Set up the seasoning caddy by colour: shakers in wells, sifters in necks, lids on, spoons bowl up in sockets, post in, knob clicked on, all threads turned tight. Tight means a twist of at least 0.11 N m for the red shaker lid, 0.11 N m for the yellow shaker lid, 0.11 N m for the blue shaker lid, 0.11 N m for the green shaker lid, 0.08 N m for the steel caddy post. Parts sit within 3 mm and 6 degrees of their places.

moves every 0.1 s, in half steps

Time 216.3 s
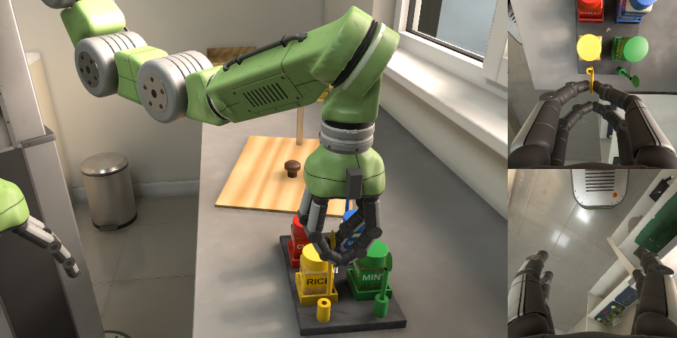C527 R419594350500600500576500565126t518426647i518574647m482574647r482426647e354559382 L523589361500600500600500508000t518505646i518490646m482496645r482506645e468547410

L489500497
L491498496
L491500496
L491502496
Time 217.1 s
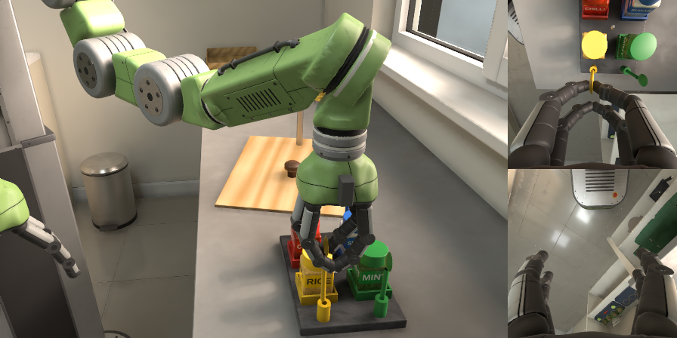C527 R419594350500600500576500565126t518426647i518574647m482574647r482426647e354559382 L521591359500600500600500508000t518505646i518490646m482496645r482506645e466549409

L499508502
L498508501
L498508501
L496512501
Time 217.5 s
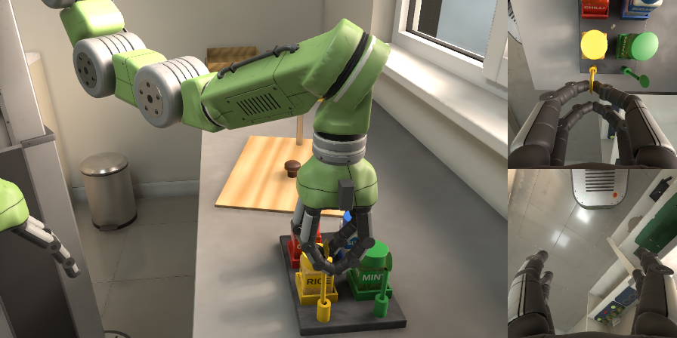C527 R419594350500600500576500565126t518426647i518574647m482574647r482426647e354559382 L521592359500600500600500508000t518505646i518490646m482496645r482506645e466549409

L496516501
L499498502
hold
hold
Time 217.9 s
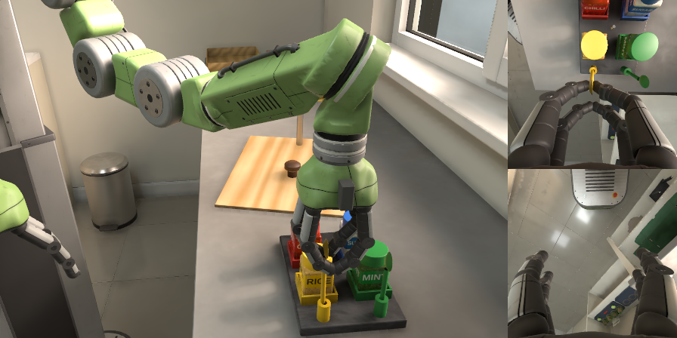C527 R419594350500600500576500565126t518426647i518574647m482574647r482426647e354559382 L522592359500600500600500508000t518505646i518490646m482496645r482506645e466549409

hold
hold
hold
L496490501
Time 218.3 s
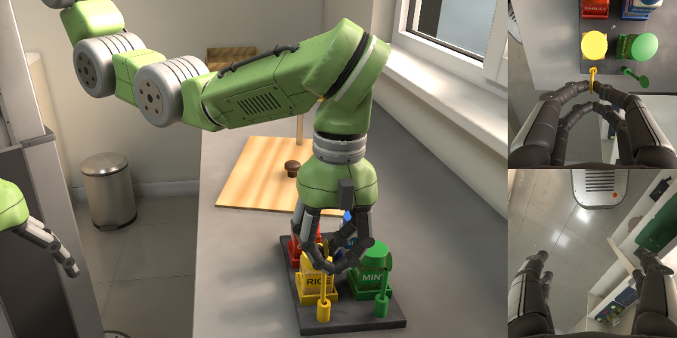C527 R419594350500600500576500565126t518426647i518574647m482574647r482426647e354559382 L521592360500600500600500508000t518505646i518490646m482496645r482506645e466549409

L499482498
L507484488
L513492478
L510496483
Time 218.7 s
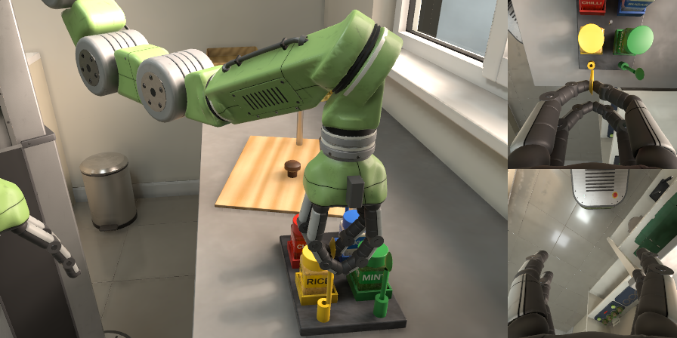C527 R419594350500600500576500565126t518426647i518574647m482574647r482426647e354559382 L523589356499600500600501508000t518505646i518490646m482496645r482506645e468546407

L503498495
hold
hold
hold
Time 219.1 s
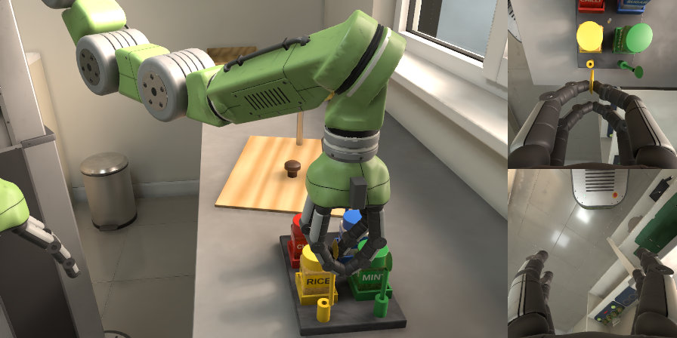C527 R419594350500600500576500565126t518426647i518574647m482574647r482426647e354559382 L524589356500600500600500508000t518505646i518490646m482496645r482506645e469546407

L495498504499500498500
L493498506
L494498508
L494498510
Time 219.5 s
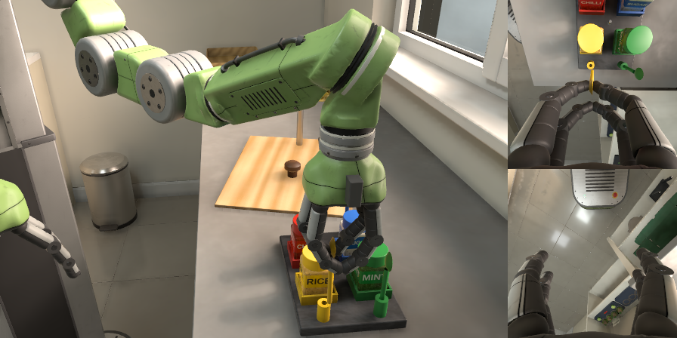C527 R419594350500600500576500565126t518426647i518574647m482574647r482426647e354559382 L523589357500600500600500508000t518505646i518490646m482496645r482506645e468547407

L492500510
L492498510
L492498510
L494500508
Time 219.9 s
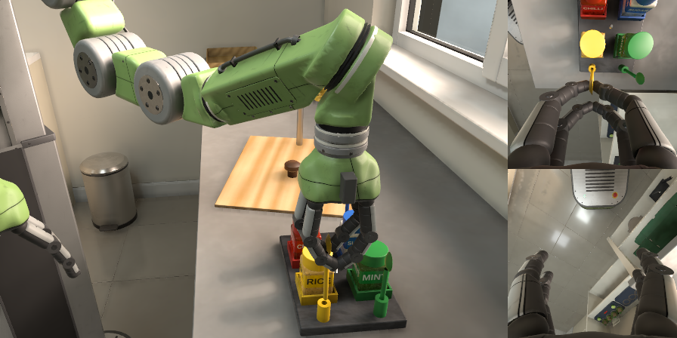C527 R419594350500600500576500565126t518426647i518574647m482574647r482426647e354559382 L522589359501600500600500508000t518505646i518490646m482496645r482506645e466548409

L495500505
L497504503
L496506501
L496508501
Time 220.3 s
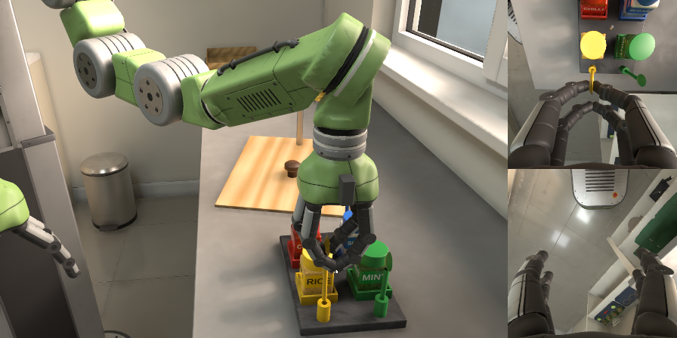C527 R419594350500600500576500565126t518426647i518574647m482574647r482426647e354559382 L522591360500600500600500508000t518505646i518490646m482496645r482506645e466549409

L498508501
L498508501
L498508501
L497510503
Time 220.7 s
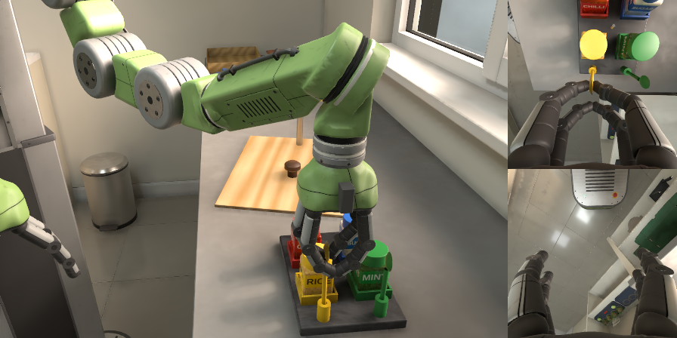C527 R419594350500600500576500565126t518426647i518574647m482574647r482426647e354559382 L522593359500600500600500508000t518505646i518490646m482496645r482506645e466550410

L499508502
L498508501
L498508501
L496508501
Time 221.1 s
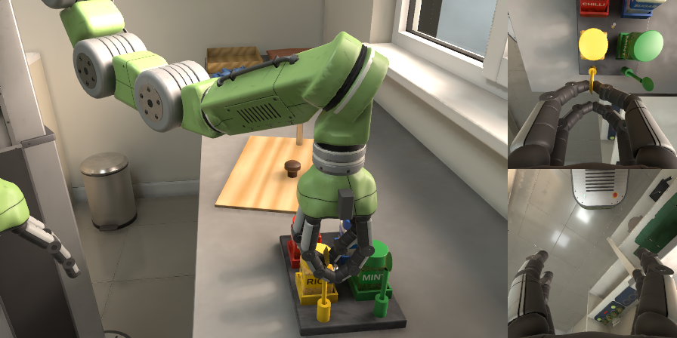C527 R419594350500600500576500565126t518426647i518574647m482574647r482426647e354559382 L522595360500600500600500508000t518505646i518490646m482496645r482506645e466551410

L497508503
L499510502
L499510502
L498508501
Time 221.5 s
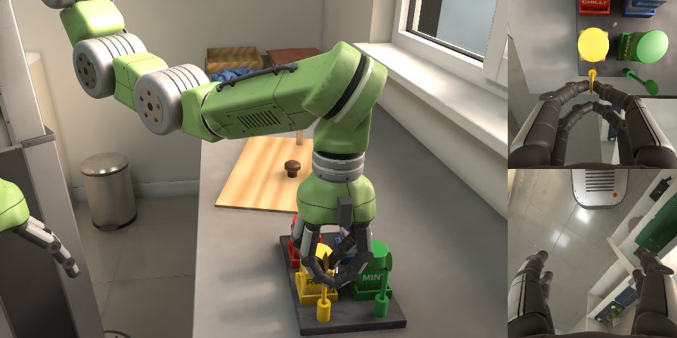C527 R419594350500600500576500565126t518426647i518574647m482574647r482426647e354559382 L522598360500600500600500508000t518505646i518490646m482496645r482506645e465553410

L498508501
L498506501
L497504503
hold
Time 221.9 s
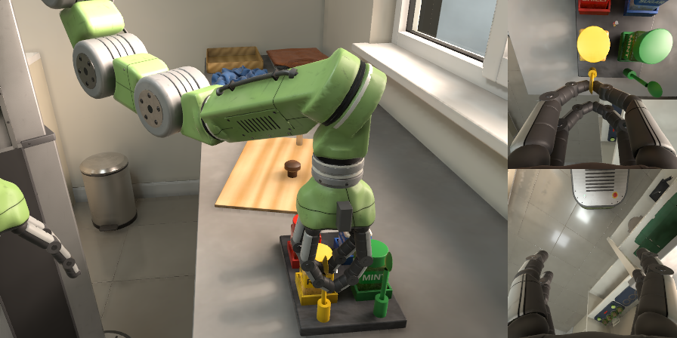C527 R419594350500600500576500565126t518426647i518574647m482574647r482426647e354559382 L522599360500600500600500508000t518505646i518490646m482496645r482506645e465554410

hold
hold
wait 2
L498500499
hold
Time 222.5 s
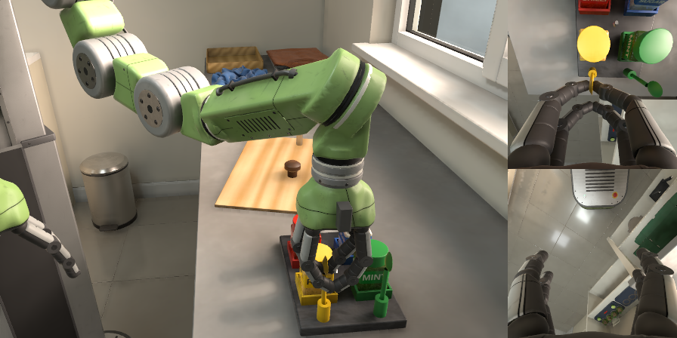C527 R419594350500600500576500565126t518426647i518574647m482574647r482426647e354559382 L522599360500600500600500508000t518505646i518490646m482496645r482506645e465554410

L498500501
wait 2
Lt500487494i500520491m500518490r500482491
L498498501t500501500i500501500m500501500r500499500
Li500499500m500499500r500501500
L498498501t500501500i500499500m500499500r500501500
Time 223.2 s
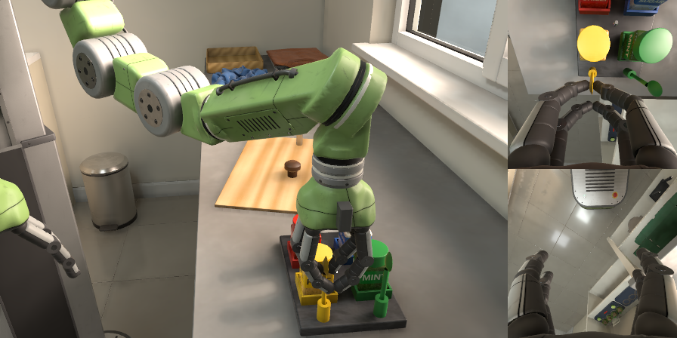C527 R419594350500600500576500565126t518426647i518574647m482574647r482426647e354559382 L522599359500600500600500508003t518507646i518488646m482494646r482508646e465553410

L499492502t500501499i500498499m500499499r500501499
L499482502t500502499i500498499m500498499r500502499
L498468501t500509500i500492500m500491500r500507500
L497458505m500491501r500507501
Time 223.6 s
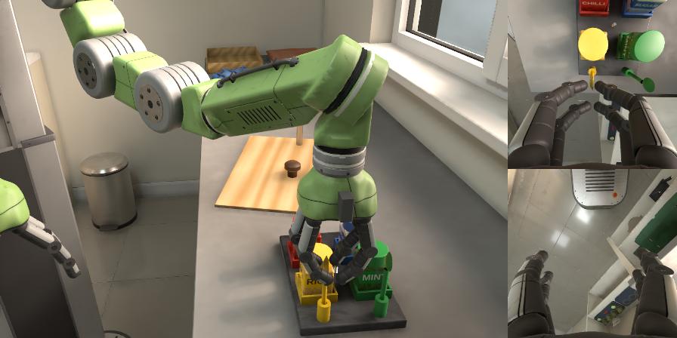C527 R419594350500600500576500565126t518426647i518574647m482574647r482426647e354559382 L522594360500600500600500508013t518513646i518483646m482489646r482512645e466552410

L502460522500498500500i500496501m500492501r500506501
L506470546500490500500i500501501
L515476577500466500500
L520482604500444500500i500502500r500501500
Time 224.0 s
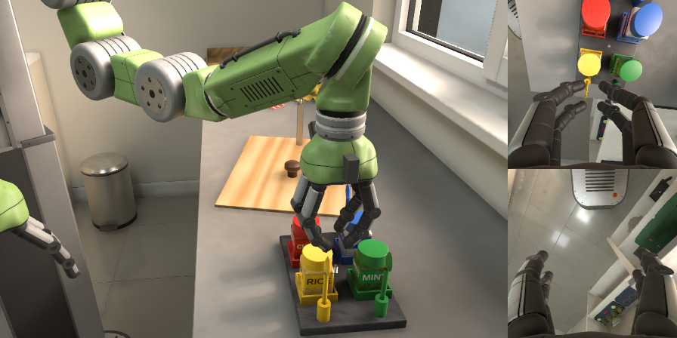C527 R419594350500600500576500565126t518426647i518574647m482574647r482426647e354559382 L524588372501600499597499525018t518516646i518482647m482484647r482516646e465549415

L523484616501428502500
L523486616501416502500
L522488610502412501500
L520488604502412499500
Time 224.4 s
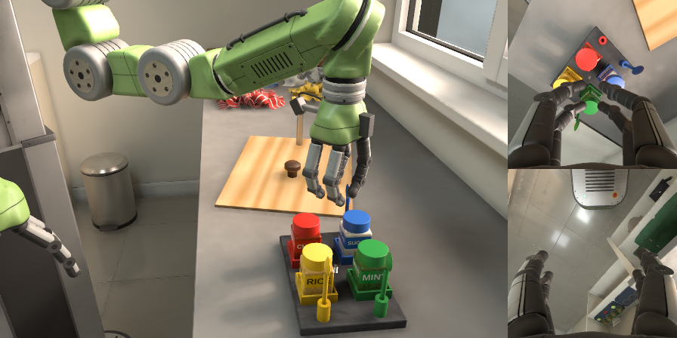C527 R419594350500600500576500565126t518426647i518574647m482574647r482426647e354559382 L530586396500600500564500577017t518516646i518483647m482483647r482516646e463547428

L519490599502414499500
L517492595502414501500
L517496595501414502500
L517498595500414500500
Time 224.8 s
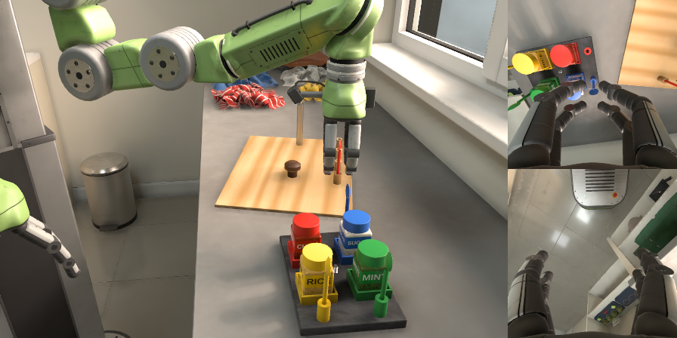C527 R419594350500600500576500565126t518426647i518574647m482574647r482426647e354559382 L534585417500600500504500600017t518516646i518483647m482483647r482516646e463543437

L517498595502414499500
L517496595502414499500
L518498597502414499500e511494534
L519498601502414499500e514498536
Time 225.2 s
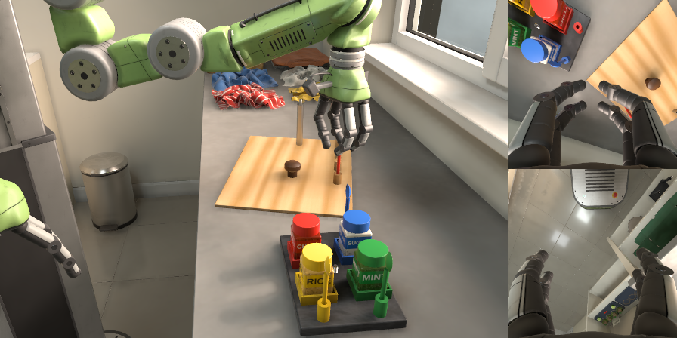C527 R419594350500600500576500565126t518426647i518574647m482574647r482426647e354559382 L538585438499600500443500582017t518516646i518483647m482483647r482516646e464540445

L521498606502414499500e517492539
L522498610500416500500e519490540
L523500614501422498500e522490544
L520504611501432498500
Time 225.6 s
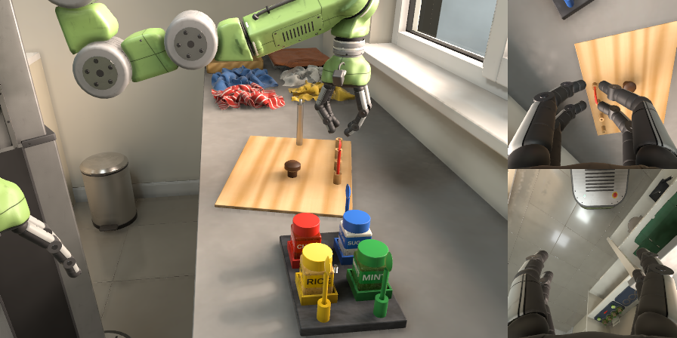C527 R419594350500600500576500565126t518426647i518574647m482574647r482426647e354559382 L544585462499600500406499534017t518516646i518483647m482483647r482516646e468538454

L517512595502456499500
L514518573502478499500
L505522542
L500522515
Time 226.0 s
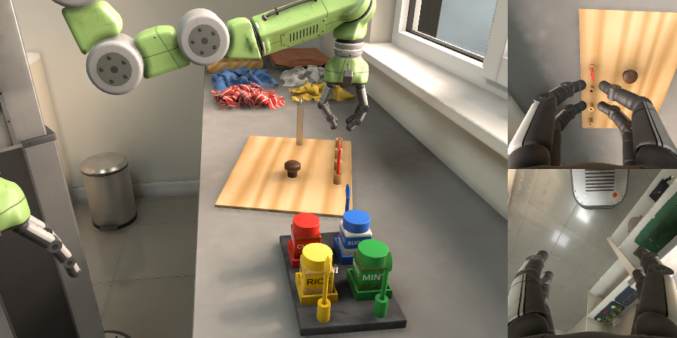C527 R419594350500600500576500565126t518426647i518574647m482574647r482426647e354559382 L546590476499600500402499519017t518516646i518483647m482483647r482516646e472538461

L498512501
L496502499
hold
hold
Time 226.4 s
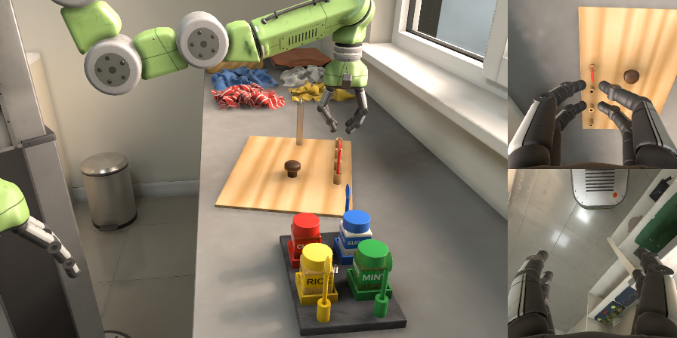C527 R419594350500600500576500565126t518426647i518574647m482574647r482426647e354559382 L546591476499600501402499519017t518516646i518483647m482483647r482516646e472539461

L498516501
L498534501499500498500
L498540501e498534501
L498536501t500498501i500503500m500503500r500498501
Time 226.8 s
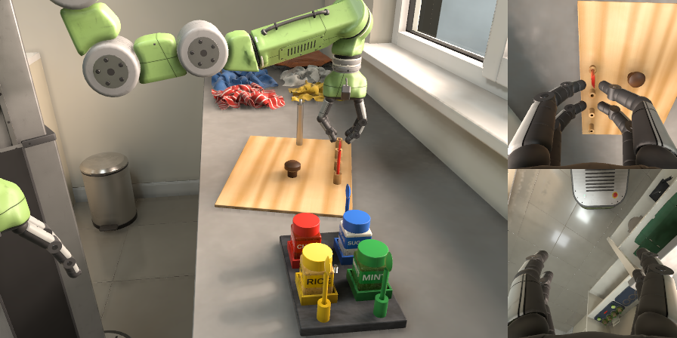C527 R419594350500600500576500565126t518426647i518574647m482574647r482426647e354559382 L547598476500600500402500519017t518516646i518483647m482484647r482516646e471543461

L496528499t500496501i500506500m500505500r500496501
L496516499t500496500r500495500
L498508501t500494500i500506500m500505500r500494500
Lt500494500i500506500m500505500r500494500
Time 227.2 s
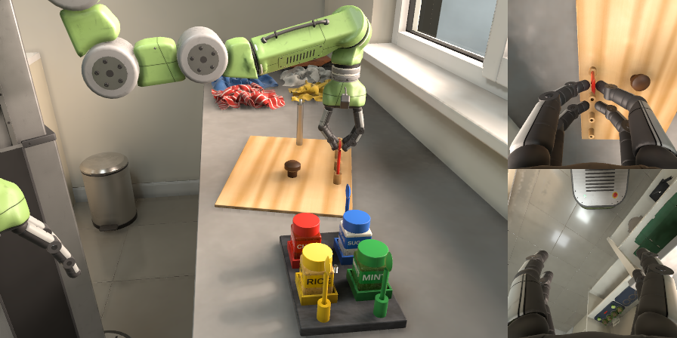C527 R419594350500600500576500565126t518426647i518574647m482574647r482426647e354559382 L547602476500600500402500520005t518511647i518489647m482489647r482511647e471546461

Lt500495500i500506500m500505500r500494500
Lt500499500i500501500m500505500r500494500
Lt500497499i500504498m500501499r500498499
Lt500488494i500518491m500514492r500485492
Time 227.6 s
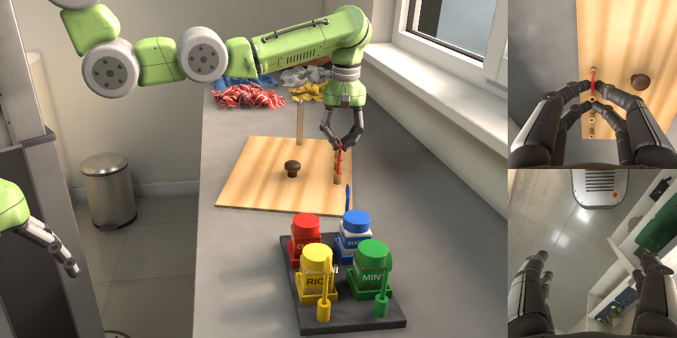C527 R419594350500600500576500565126t518426647i518574647m482574647r482426647e354559382 L547602476500600500402500519002t518509647i518491647m482493646r482506647e471546461

Lt500478488i500530482m500527483r500473482
Lt500473483i500538474m500534476r500466475
Li500537475m500533478r500467477
hold
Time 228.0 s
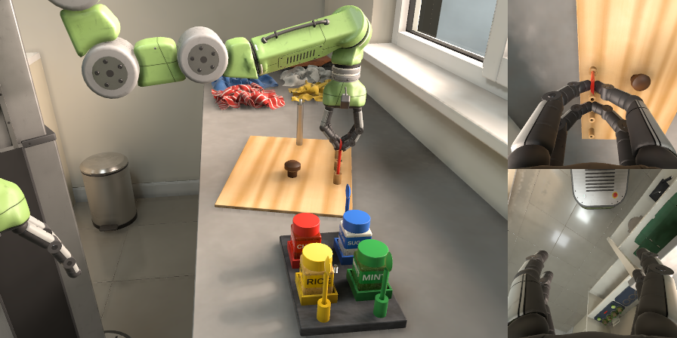C527 R419594350500600500576500565126t518426647i518574647m482574647r482426647e354559382 L547602476500600500402500519000t518507646i518492646m482495645r482504645e471546461

Lt500475485
hold
L496498499
L496496499
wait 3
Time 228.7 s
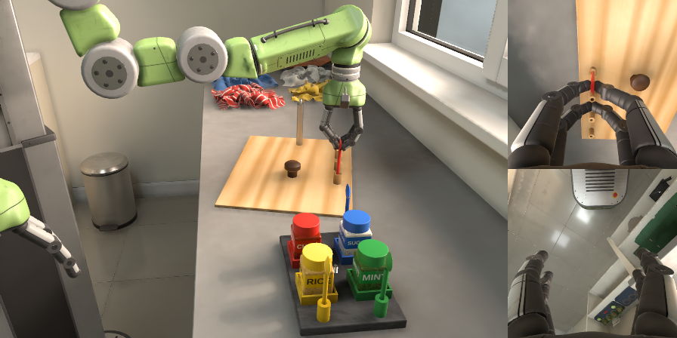C527 R419594350500600500576500565126t518426647i518574647m482574647r482426647e354559382 L546601476500600500402500519000t518507646i518492646m482495645r482504645e471546461

L498474501
L498452499
L495440497
L491442490
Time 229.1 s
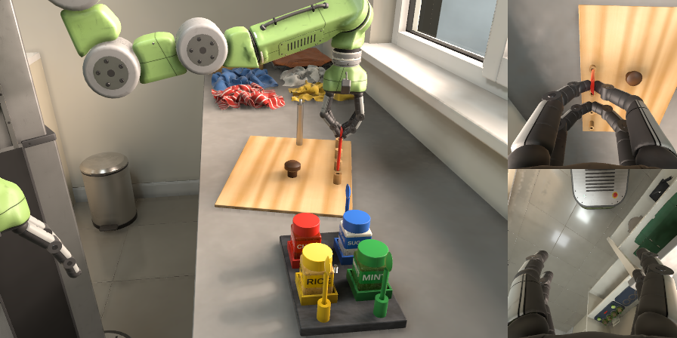C527 R419594350500600500576500565126t518426647i518574647m482574647r482426647e354559382 L546592475500600501402500519000t518507646i518492646m482495645r482504645e471542461

L479456468498498501500
L465474439498494501500e470500475
L449484410501488502500e457520462
L438486393501482502500e449524458
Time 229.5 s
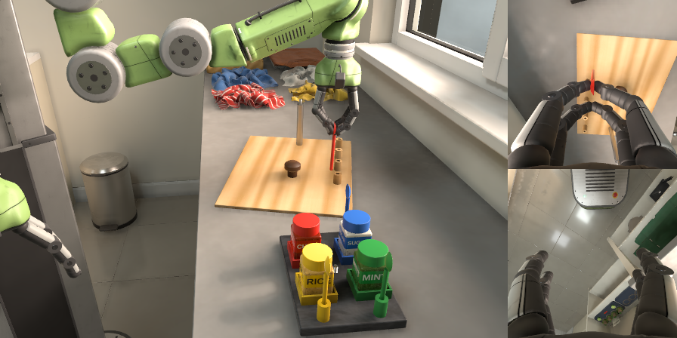C527 R419594350500600500576500565126t518426647i518574647m482574647r482426647e354559382 L538586460500600501401500513000t518507646i518492646m482495645r482504645e465541455

Re502498499 L433486383500478500500e447526458
Re500496500 L433488382498476501500e450524462
L433494383499478502500e455520465
L437498391499480502500e462520469
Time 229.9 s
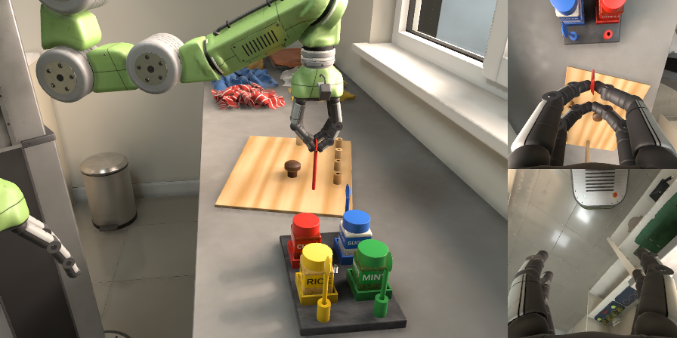C527 R419594350500600500576500565126t518426647i518574647m482574647r482426647e354558382 L524584435501600501400501497000t518507646i518492646m482495645r482504645e453547447

L446504407499486502500e472522474
L457510425499492502500e478518481
L473518453
L486520479
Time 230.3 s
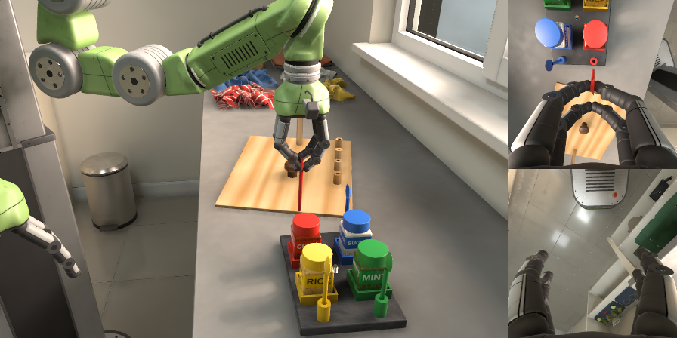C527 R419594350500600500576500565126t518426647i518574647m482574647r482426647e354559382 L517587422500600501400500492000t518507646i518492646m482495645r482504645e448551442

L492514494
L496504499
hold
hold
hold
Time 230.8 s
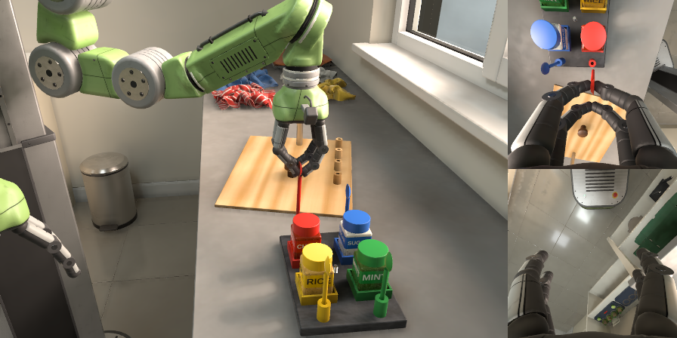C527 R419594350500600500576500565126t518426647i518574647m482574647r482426647e354559382 L517588421500600500400500492000t518507646i518492646m482495645r482504645e447552442

L499500496
L500500494
L500500492
L498500492
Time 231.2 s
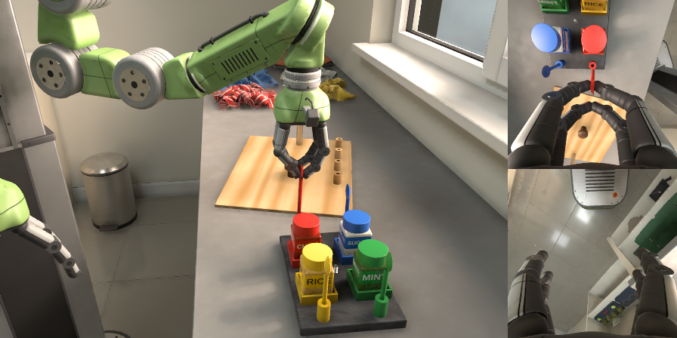C527 R419594350500600500576500565126t518426647i518574647m482574647r482426647e354559382 L517589420500600500400500492000t518507646i518492646m482495645r482504645e448552442

L498500492
L500500492
L500500492
L498502492
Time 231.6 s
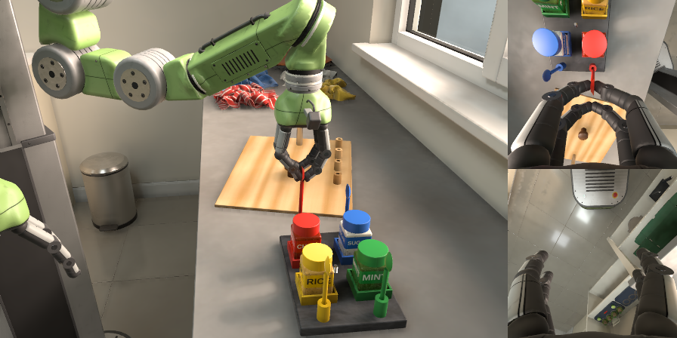C527 R419594350500600500576500565126t518426647i518574647m482574647r482426647e354559382 L517589418500600500400500492000t518507646i518492646m482495645r482504645e449553441

L499502496
L498502501
L498506501
L498508501
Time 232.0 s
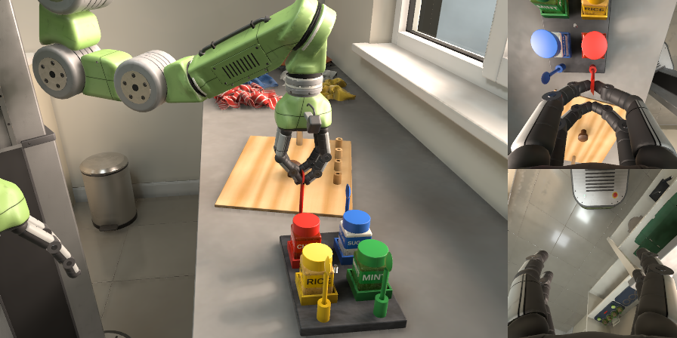C527 R419594350500600500576500565126t518426647i518574647m482574647r482426647e354559382 L517591417500600500400500492000t518507646i518492646m482495645r482504645e449554441

L498508501
L496508501
L496510501
L498508501
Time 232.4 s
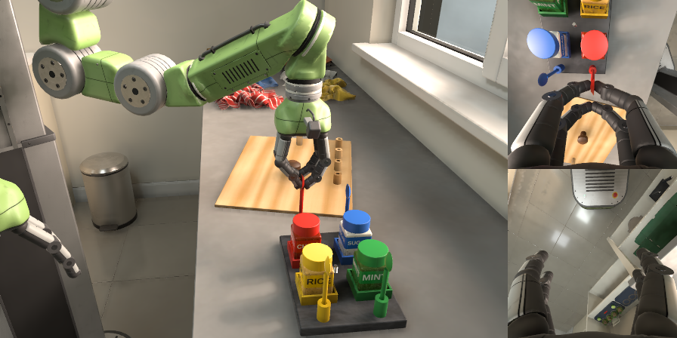C527 R419594350500600500576500565126t518426647i518574647m482574647r482426647e354559382 L517593417500600500400500492000t518507646i518492646m482495645r482504645e448555441

L498508501
L496508501
L496510501
L496510499
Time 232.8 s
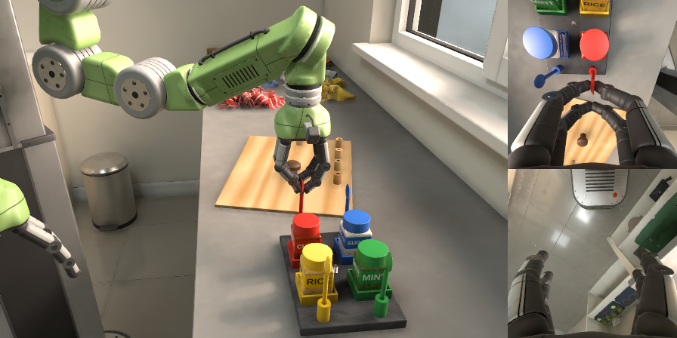C527 R419594350500600500576500565126t518426647i518574647m482574647r482426647e354559382 L517595418500600500400500492000t518507646i518492646m482495645r482504645e448557441

L496510499
L498508501
L498508501
L496508501
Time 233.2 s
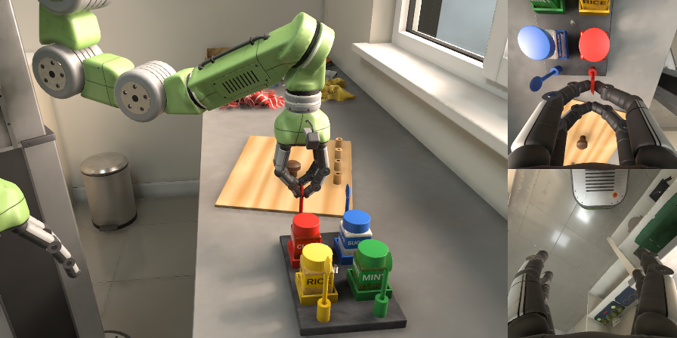C527 R419594350500600500576500565126t518426647i518574647m482574647r482426647e354559382 L517598417500600500400500492000t518507646i518492646m482495645r482504645e448558441

L496510501
L498508501
L498504501
hold
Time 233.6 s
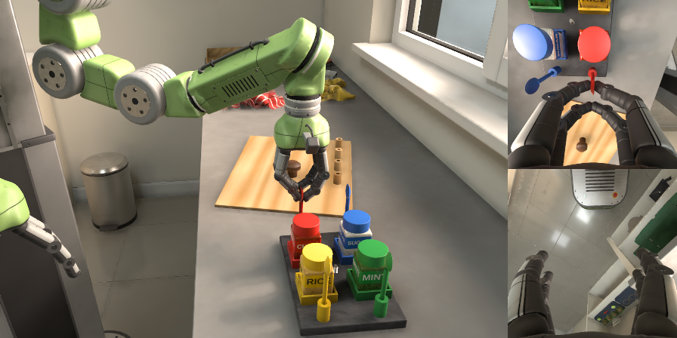C527 R419594350500600500576500565126t518426647i518574647m482574647r482426647e354559382 L517599417500600500400500492000t518507646i518492646m482495645r482504645e448560441

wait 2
Lt500487494i500521490m500518491r500482491
L498496501t500499500i500501500m500501500r500499500
Lt500501500i500499500m500499500r500501500
Lt500501499i500499499m500499499r500501499
L496490501t500501499i500499499m500499499r500501499
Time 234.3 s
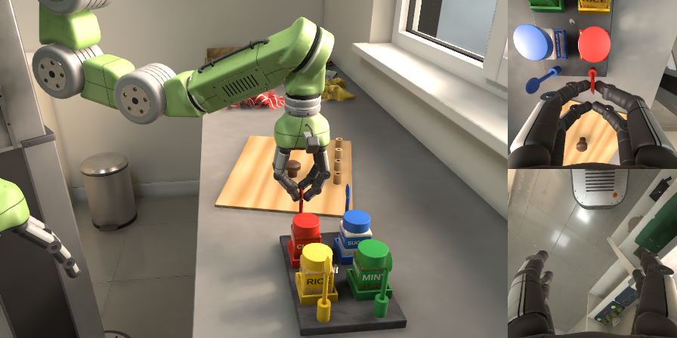C527 R419594350500600500576500565126t518426647i518574647m482574647r482426647e354559382 L517599417500600500400500492004t518509646i518490647m482493645r482507646e448560441

L496480501t500502499i500498499m500498499r500502499
L498468501t500508500i500493500m500493501r500508501
L497460505m500492501r500508501
L501462525t500505500r500507501
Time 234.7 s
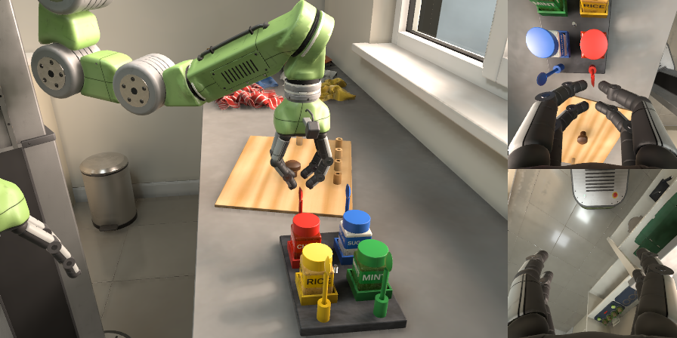C527 R419594350500600500576500565126t518426647i518574647m482574647r482426647e354559382 L517592418500600500400500492017t518517646i518484647m482486646r482514646e448555441

L502472553t500502500m500495501r500505500
L507480587t500506500i500494500m500492501r500508500
L508484614
L510486630
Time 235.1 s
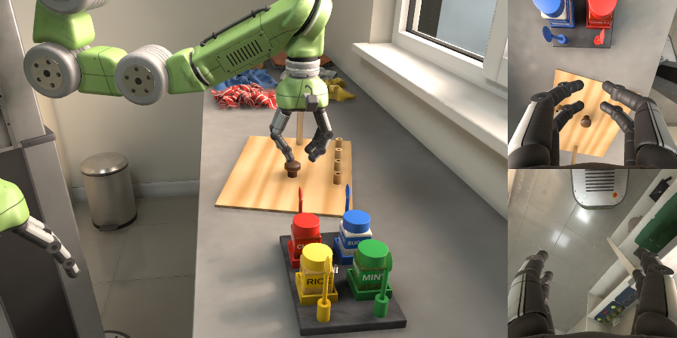C527 R419594350500600500576500565126t518426647i518574647m482574647r482426647e354559382 L519588438500600500400500492027t518522646i518479647m482479647r482521646e447552446

L511486634
L511486634
L511488632
L511488634
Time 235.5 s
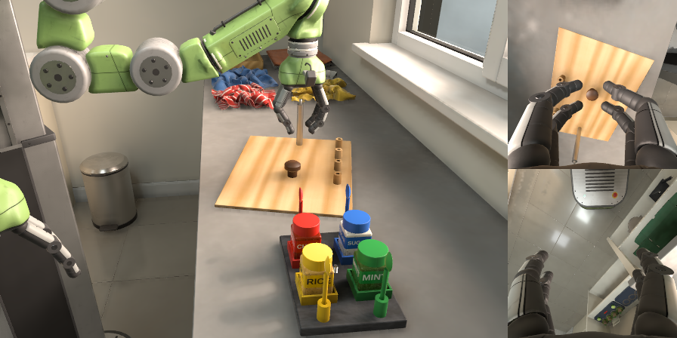C527 R419594350500600500576500565126t518426647i518574647m482574647r482426647e354559382 L522586467499600499400499492029t518523646i518477647m482477647r482522646e450550455

L510488634
L510488636
L512488636e536484557
L511486634e535474561
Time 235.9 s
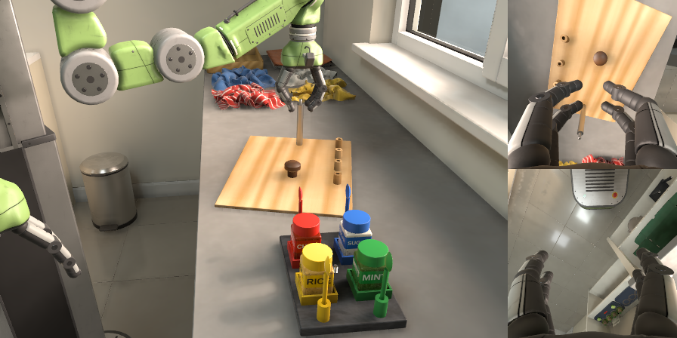C527 R419594350500600500576500565126t518426647i518574647m482574647r482426647e354559382 L525583497499600499400499492029t518523646i518477647m482477647r482522646e458548466

L511488632e534468563
Re500502500 L510492630501500498500e532464566
L509494626e533472568
L508502608e531486560
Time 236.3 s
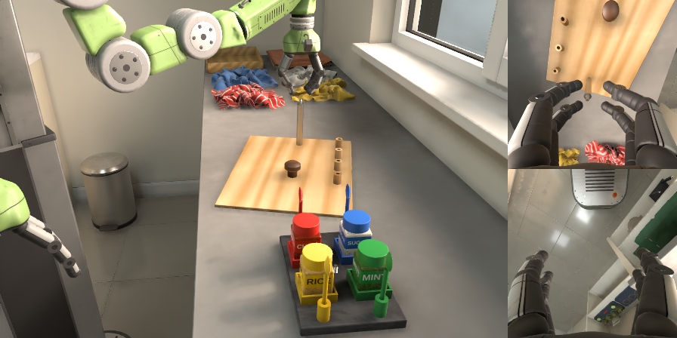C527 R419594350500600500576500565126t518426647i518574647m482574647r482426647e354559382 L527582524499600498400499492029t518523646i518477647m482477647r482522646e465540481

L507510581
L503516549
L501518520
L501514504
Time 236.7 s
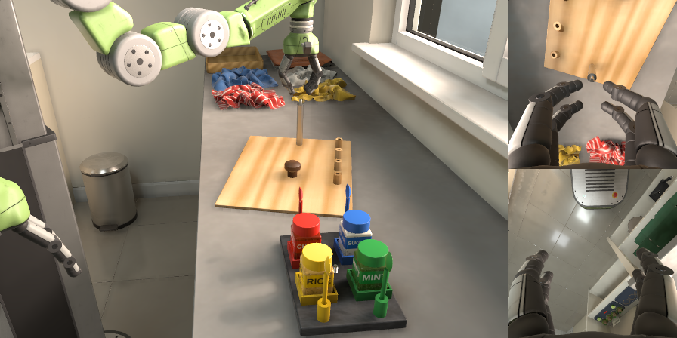C527 R419594350500600500576500565126t518426647i518574647m482574647r482426647e354559382 L528586534500600499400500492029t518523646i518477647m482477647r482522646e468540488

hold
hold
hold
hold
hold
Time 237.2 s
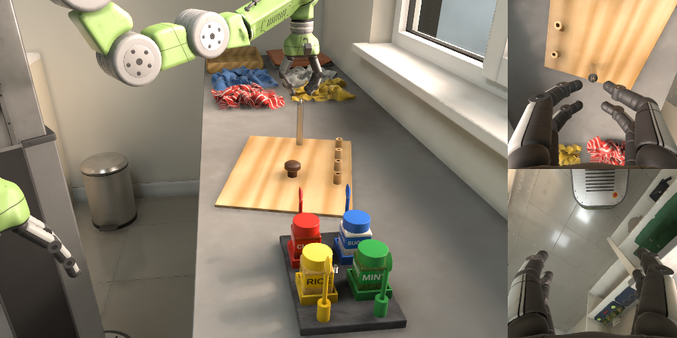C527 R419594350500600500576500565126t518426647i518574647m482574647r482426647e354559382 L528587534500600500400500492029t518523646i518477647m482477647r482522646e468541488

L498516499
L496534499
L496542499
L498540501t500498500i500503500m500503500r500498500
